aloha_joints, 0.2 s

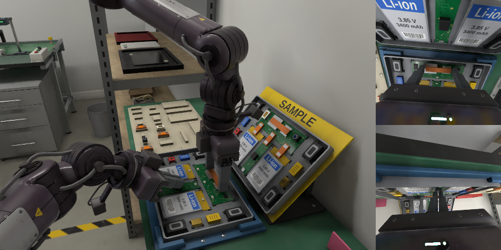R joints 14 19 -76 100 43 -47 23, 452 56 23, 77 25 -59, -30 95 1, 2. L joints 82 9 -111 61 -67 4 -35, 546 58 20, 0 0 -100, 0 -100 0, 71. Torso joints 772. Base. Camera 358 -368 399, 24 85 -47, 96 -28 0
[1.437, 0.152, -1.939, 1.066, -1.167, 0.063, -0.616, 0.64, 0.251, 0.339, -1.327, 1.738, 0.744, -0.817, 0.394, 0.02, 0.772, 0.000, 0.000, 0.000]

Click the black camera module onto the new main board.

[1.448, 0.159, -1.932, 1.078, -1.177, 0.067, -0.613, 0.73, 0.246, 0.336, -1.318, 1.717, 0.714, -0.831, 0.409, 0.06, 0.772, 0.000, 0.000, 0.000]
